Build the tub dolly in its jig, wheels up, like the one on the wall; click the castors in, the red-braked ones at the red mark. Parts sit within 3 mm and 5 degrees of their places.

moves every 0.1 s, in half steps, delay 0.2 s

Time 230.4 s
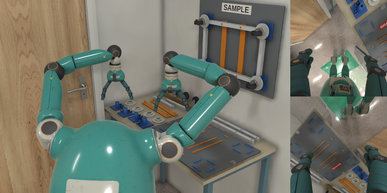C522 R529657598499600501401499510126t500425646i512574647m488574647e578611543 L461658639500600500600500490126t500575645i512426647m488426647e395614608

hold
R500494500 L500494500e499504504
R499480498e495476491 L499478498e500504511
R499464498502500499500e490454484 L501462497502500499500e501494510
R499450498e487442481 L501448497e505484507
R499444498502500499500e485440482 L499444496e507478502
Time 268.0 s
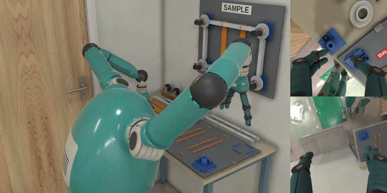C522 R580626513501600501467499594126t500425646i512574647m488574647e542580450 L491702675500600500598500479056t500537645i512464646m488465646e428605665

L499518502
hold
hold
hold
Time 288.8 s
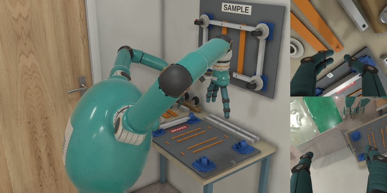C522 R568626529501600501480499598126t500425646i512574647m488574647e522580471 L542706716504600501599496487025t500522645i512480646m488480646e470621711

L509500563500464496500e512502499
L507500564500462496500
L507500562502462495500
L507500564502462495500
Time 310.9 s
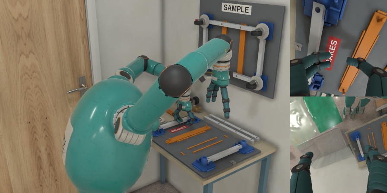C522 R568626529501600501480499598126t500425646i512574647m488574647e522580471 L550711665500600501576501435034t500526630i512475631m488475630e494635708

L475500581500464500500
L477500582500464500500
L475500581500464500500
L475500581500464500500
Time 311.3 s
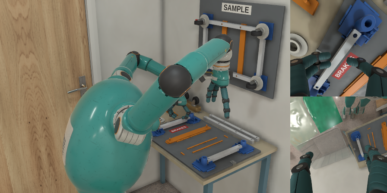C522 R568626529501600501480499598126t500425646i512574647m488574647e522580471 L544711683500600501591500457034t500526630i512475631m488475630e481630711

L475500581500464500500
L475500581500464500500
L475502581500464500500
L475502581500464500500
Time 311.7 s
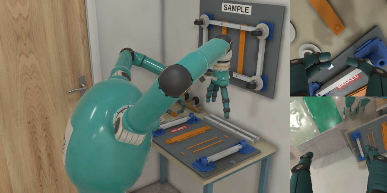C522 R568626529501600501480499598126t500425646i512574647m488574647e522580471 L539711701500600501599500484034t500526630i512475631m488475630e472624711

L475500581500464500500
L475500581500464500500
L475500581500464500500
L473500580502464501500
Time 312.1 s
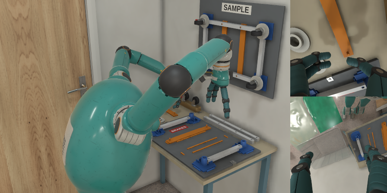C522 R568626529501600501480499598126t500425646i512574647m488574647e522580471 L533711718500600500599500511034t500526630i512475631m488475630e467621711

L475500581502464501500
L476502579500466500500
L481512564500472500500
L484522546500480500500
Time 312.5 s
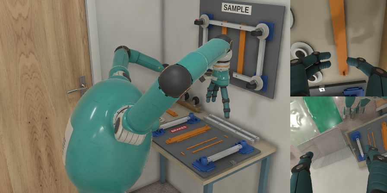C522 R568626529501600501480499598126t500425646i512574647m488574647e522580471 L528711736500600500593500538034t500526630i512475631m488475630e465621711

L493528525500488500500e513510501
L497526512
L501516503
hold
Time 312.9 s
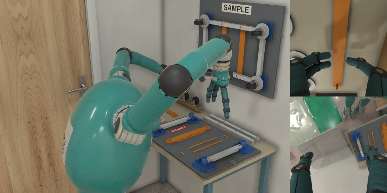C522 R568626529501600501480499598126t500425646i512574647m488574647e522580471 L525716744500600500587500550034t500526630i512475631m488475630e467624711

hold
hold
hold
L499510497502500501500
L499520497501500503500
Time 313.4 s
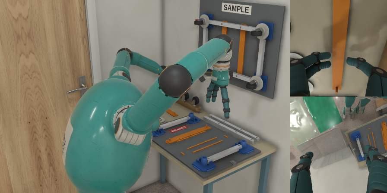C522 R568626529501600501480499598126t500425646i512574647m488574647e522580471 L525717745500600500587500549034t500526630i512475631m488475630e468624711

L499524497
L500522500
L500514500
hold
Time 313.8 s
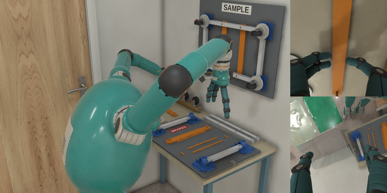C522 R568626529501600501480499598126t500425646i512574647m488574647e522580471 L525721744499600500587501549034t500526630i512475631m488475630e469626712

hold
Lt500495500i500504500m500504500
Li500505500m500505500
Lt500495500i500505500m500505500
Lt500502500i500501500m500501500
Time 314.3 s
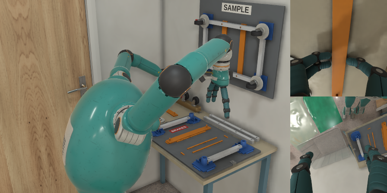C522 R568626529501600501480499598126t500425646i512574647m488574647e522580471 L525722744499600500587501549031t500524630i512476631m488477630e470627712

Lt500499498i500502499m500501499
Lt500498498m500502499
Lt500497499i500503499m500503499
hold
Lt500497499
Li500503499
Lt500495498i500504499m500504499
hold
L500500500
Lt500494497i500505498m500505498
L502498501
Lt500493497i500506498m500506498
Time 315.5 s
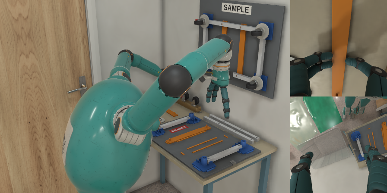C522 R568626529501600501480499598126t500425646i512574647m488574647e522580471 L525722744499600500587501549028t500524630i512479631m488479630e470627712

L500494500
L500480500
L500462500
L503444493500502500500
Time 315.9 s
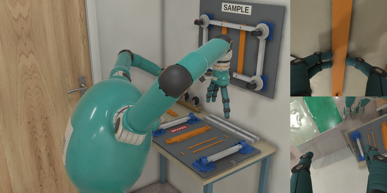C522 R568626529501600501480499598126t500425646i512574647m488574647e522580471 L525721744499600500587501549027t500524630i512479631m488479631e470627712

L508432482500506500500
L516440459500516500500
L525458434500524500500
L532478413500530500500
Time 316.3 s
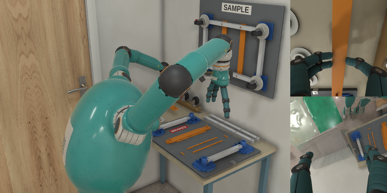C522 R568626529501600501480499598126t500425646i512574647m488574647e522580471 L526709741499600501589500546027t500524630i512479631m488479631e466621711

L538492403500534500500
L538500399499536502500
L538500399497536501500
L538500399498536499500
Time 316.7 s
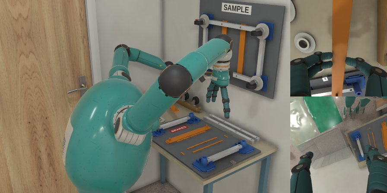C522 R568626529501600501480499598126t500425646i512574647m488574647e522580471 L533705723499600502597500524027t500524630i512479631m488479631e465619710

L538500399498534499500
L540500400498534499500
L540500400500536500500e550522500
L538500399500536500500
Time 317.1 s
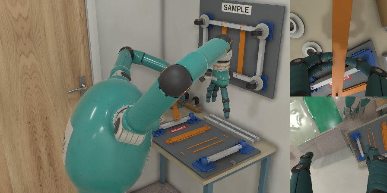C522 R568626529501600501480499598126t500425646i512574647m488574647e522580471 L542705701499600501600501498027t500524630i512479631m488479631e471622711

L538500399498536499500
L538500399497536501500
L538500399498536499500
L538500399500536500500
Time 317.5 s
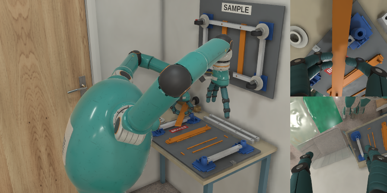C522 R568626529501600501480499598126t500425646i512574647m488574647e522580471 L550705679500600501596500471027t500524630i512479631m488479631e484628710

L538500399500536500500e584526469
L538500399498536499500
L537500401498534499500
L537498401500534500500
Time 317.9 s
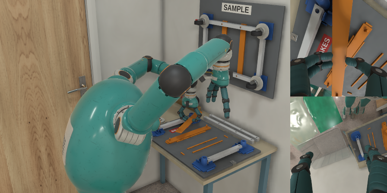C522 R568626529501600501480499598126t500425646i512574647m488574647e522580471 L559705657500600501584501446027t500524630i512479631m488479631e501635705

L537500401500536500500
L537504402500534500500
L534510412498532499500
L525528434498524499500
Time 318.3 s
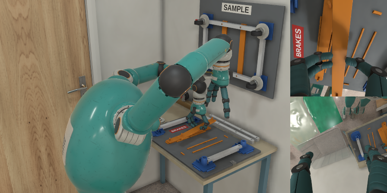C522 R568626529501600501480499598126t500425646i512574647m488574647e522580471 L567706635500600501567501426027t500524630i512479631m488479631e519641694

L514546458498514499500
L507546479500506500500
L503534493
L500518500
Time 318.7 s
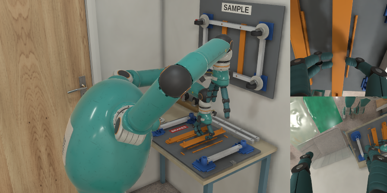C522 R568626529501600501480499598126t500425646i512574647m488574647e522580471 L572713622499600500555500416027t500524630i512479631m488479631e529646683

hold
hold
hold
hold
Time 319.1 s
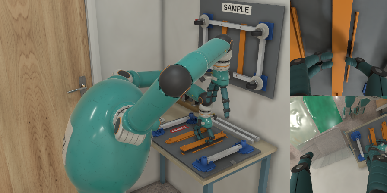C522 R568626529501600501480499598126t500425646i512574647m488574647e522580471 L572716622500600500555500416027t500524630i512479631m488479631e530649682

L506502492501502498500
L510504487503502499500
L509508489
L505512493
L501516498501500498500
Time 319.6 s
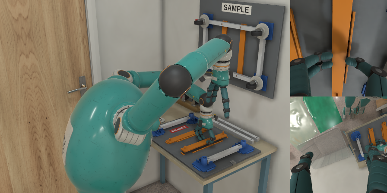C522 R568626529501600501480499598126t500425646i512574647m488574647e522580471 L574717620500600501554501416027t500524630i512479631m488479631e531649680

L500514500
L500508500
hold
L500502500
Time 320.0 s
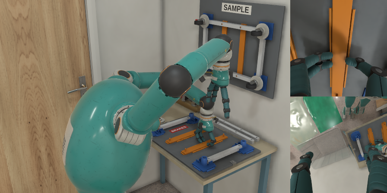C522 R568626529501600501480499598126t500425646i512574647m488574647e522580471 L574720620501600502554501416027t500524630i512479631m488479631e532651679

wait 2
Lt500496498i500503499m500503499
L500500500t500499500i500501500m500501500
Lt500502500i500498500m500498500
Lt500503500i500497500m500497500
Lt500505500i500495500m500495500
L500496500
L500484500t500503500e504484502
L500472500t500501500i500498500m500498500
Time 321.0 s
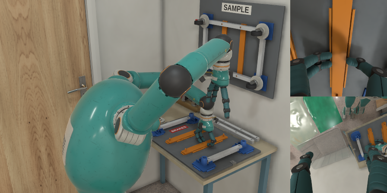C522 R568626529501600501480499598126t500425646i512574647m488574647e522580471 L574720620501600502554501416032t500526630i512477631m488477631e531651679

L500470500
L501474498t500499500
L500486500
hold
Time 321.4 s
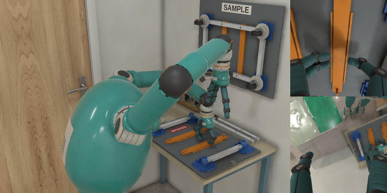C522 R568626529501600501480499598126t500425646i512574647m488574647e522580471 L574715620501600502554501416038t500529630i512474631m488474631e532648680

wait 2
Lt500501502i500498502m500498502
Lt500511511i500488510m500488510
Lt500524516i500471516m500471516
Lt500538514i500464514m500464514
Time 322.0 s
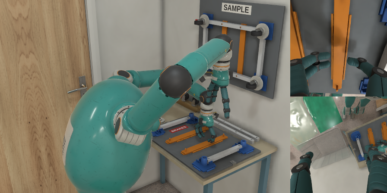C522 R568626529501600501480499598126t500425646i512574647m488574647e522580471 L574713620501600502554501416038t500528630i512473631m488473631e532647680

Lt500533506i500469506m500469506
Lt500524500i500481501m500482501
Li500490499m500489499
Li500495499
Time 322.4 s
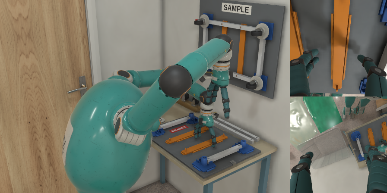C522 R568626529501600501480499598126t500425646i512574647m488574647e522580471 L574713620501600502554501416110t500564647i512436648m488437648e532647680

hold
L502500505500496500500t500491500i500508500m500509500
L504498515500488500500t500488500i500511500m500512500
L508498527499480502500t500489499i500511499m500511499
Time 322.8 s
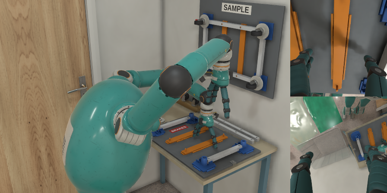C522 R568626529501600501480499598126t500425646i512574647m488574647e522580471 L574713620501600502554501416126t500575646i512427647m488426647e532647680

L513498539499470502500t500492499i500510499m500510499
L515500546500464500500t500493500i500511500m500511500
L516500548500464500500t500494500i500512500m500512500
L516498548502464501500t500494500i500512500m500512500
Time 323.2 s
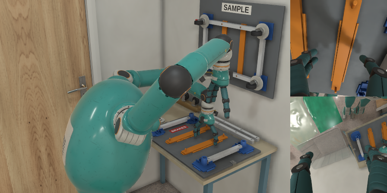C522 R568626529501600501480499598126t500425646i512574647m488574647e522580471 L576713625500600501566501425105t500562646i512440647m488440647e530646682

L516496548502462501500t500493500i500512500m500512500
L514498548500462500500t500493500i500512500m500512500
L516500548500464500500t500492500i500512500m500512500
L516498548500464500500t500491500i500512500m500512500
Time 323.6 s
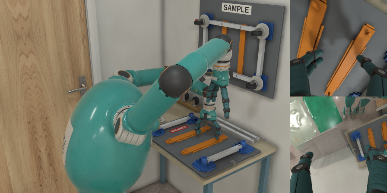C522 R568626529501600501480499598126t500425646i512574647m488574647e522580471 L579712636499600502584502446083t500554646i512454647m488454647e527646686

L517498547500464500500t500491500i500512500m500512500
L519498546500464500500t500491500i500512500m500512500
L523498541500464500500t500489500i500512500m500512500
L528498536500462500500t500488500i500505500m500505500
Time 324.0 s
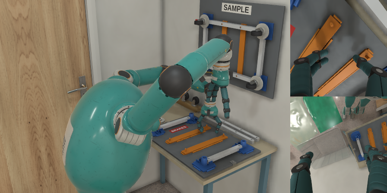C522 R568626529501600501480499598126t500425646i512574647m488574647e522580471 L582712646499600501596501471059t500544646i512468647m488468647e524645689

L531498533500464500500t500488500i500505500m500505500
L537498530500464500500t500488500i500503500m500504500
L542498523500464500500t500498499m500503499
L547498518500464500500t500496499i500506499m500506499
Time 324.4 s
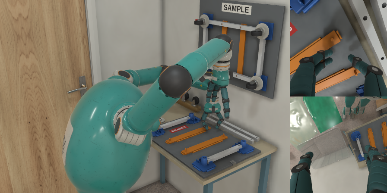C522 R568626529501600501480499598126t500425646i512574647m488574647e522580471 L588711655499600500600501498037t500531646i512477647m488477647e524645689

L550498516500464500500t500497500i500501500m500501500
L553498515500464500500t500494499i500503499m500502499
L554498515500464500500t500498500i500499500m500498500
L551500514500464500500t500499500i500501500m500501500
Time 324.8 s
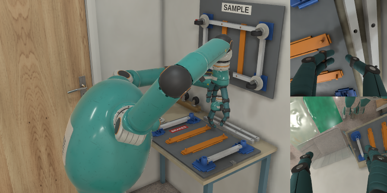C522 R568626529501600501480499598126t500425646i512574647m488574647e522580471 L598711659498600500597502526025t500525645i512482646m488482646e529646684

L546502514503468499500t500496499i500503499m500503500
L535510511503476499500t500499500i500499500m500499500
L519518506501486498500t500495499i500502499m500502499
L505520502t500500501i500497501m500497501
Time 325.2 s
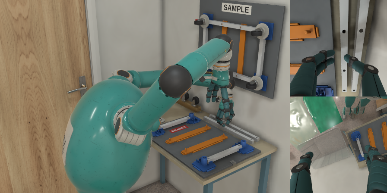C522 R568626529501600501480499598126t500425646i512574647m488574647e522580471 L609711662498600499587502550022t500521645i512483646m488483646e537646673

Lt500501501
hold
hold
hold
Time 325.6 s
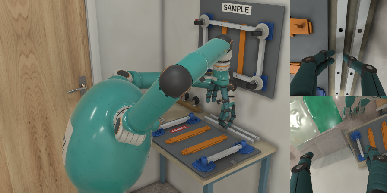C522 R568626529501600501480499598126t500425646i512574647m488574647e522580471 L611714663499600499583502555021t500519645i512482646m488482646e538648670

hold
L502510501501500503500
L502520501
L502524501
L502520501
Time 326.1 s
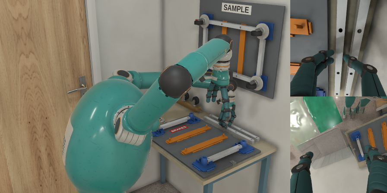C522 R568626529501600501480499598126t500425646i512574647m488574647e522580471 L611715663498600499583502555023t500520645i512481647m488481647e539648669

L500512500
hold
hold
hold
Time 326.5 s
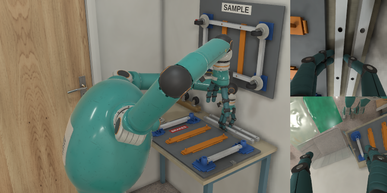C522 R568626529501600501480499598126t500425646i512574647m488574647e522580471 L612719663498600500583502555022t500520645i512481647m488481647e539650667

Lt500499500i500501500m500501500
Lt500490497i500507498m500508498
L500502500t500479491i500517494m500517494
Lt500469482i500525488m500525488
Lt500469482i500526488m500526488
hold
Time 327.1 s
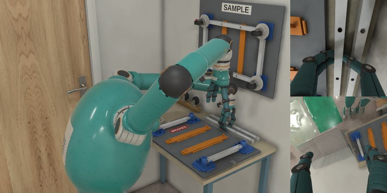C522 R568626529501600501480499598126t500425646i512574647m488574647e522580471 L612719663498600500583502555015t500516644i512484646m488484646e539650667

Lm500526488
hold
L500490500
L500476500
L496456498
L486440492
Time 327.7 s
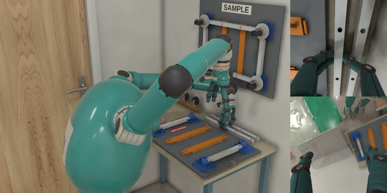C522 R568626529501600501480499598126t500425646i512574647m488574647e522580471 L611718663498600500583502555013t500515644i512485646m488485646e539650667

L468440477
L444456462499500502500
L424476453
L414486447
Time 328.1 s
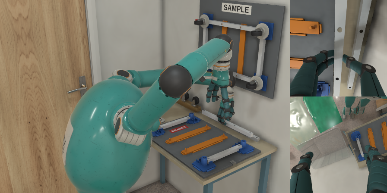C522 R568626529501600501480499598126t500425646i512574647m488574647e522580471 L607706660498600500583502555013t500515644i512485646m488485646e536644674

L413490444t500471483m500525488
L414494442
L412494442
L411494443497502503500
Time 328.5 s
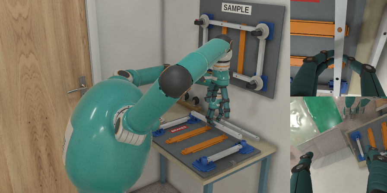C522 R568626529501600501480499598126t500425646i512574647m488574647e522580471 L589704648498600500583502555013t500515644i512485646m488485646e527643686

L413494444
L414494442e487492510
L414494442
L413492444
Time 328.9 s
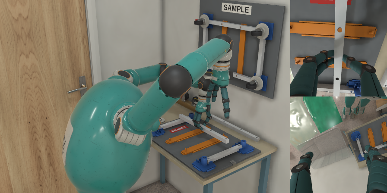C522 R568626529501600501480499598126t500425646i512574647m488574647e522580471 L570703636498600499584503555013t500515644i512485646m488485646e522642691

L411496443
L415492445
L423492451
L435496458
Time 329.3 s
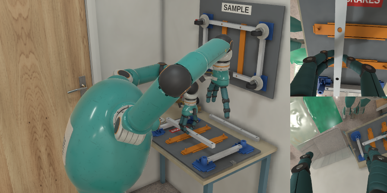C522 R568626529501600501480499598126t500425646i512574647m488574647e522580471 L551701624498600499584503555013t500515644i512485646m488485646e521642692

L455504469
L474514484
L490516493499502502500
hold
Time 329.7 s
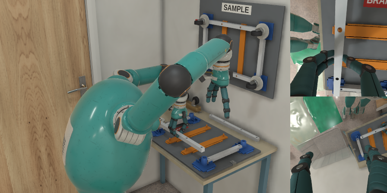C522 R568626529501600501480499598126t500425646i512574647m488574647e522580471 L538701615498600499584503555013t500515644i512485646m488485646e524644689

L500502500499500502500
hold
hold
hold
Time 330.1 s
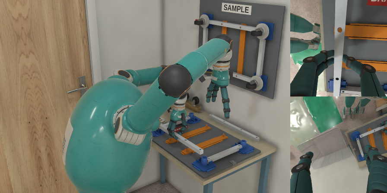C522 R568626529501600501480499598126t500425646i512574647m488574647e522580471 L538703615497600498584504554013t500515644i512485646m488485646e524645689

L502512501
L504524502
L502532501
L500532500e501514498
L498530499e501512498
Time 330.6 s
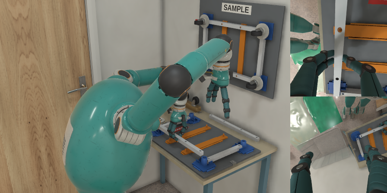C522 R568626529501600501480499598126t500425646i512574647m488574647e522580471 L538706615496600498584504554013t500515644i512485646m488485646e524647689

L500524500
L500518500
L500516500t500471484
L500510500
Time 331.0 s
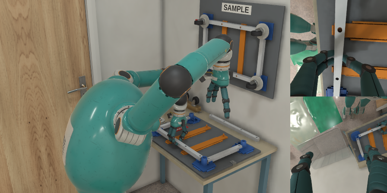C522 R568626529501600501480499598126t500425646i512574647m488574647e522580471 L538712615496600498584504554013t500515644i512485646m488485646e523650689

hold
hold
L500502500502500501500t500485494i500513495m500513495
L500500500t500499500i500501500m500501500
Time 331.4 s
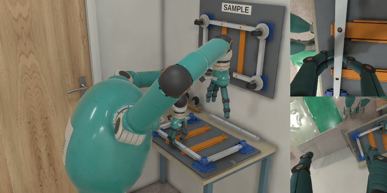C522 R568626529501600501480499598126t500425646i512574647m488574647e522580471 L538715615497600498584504554013t500515644i512485646m488485646e523652689

Lt500501500i500499500m500499500
Lt500502500i500497500m500497500
Lt500503500i500497500m500497500
L499498502t500508500i500492500m500491500
L500488500t500518500i500484500m500483500
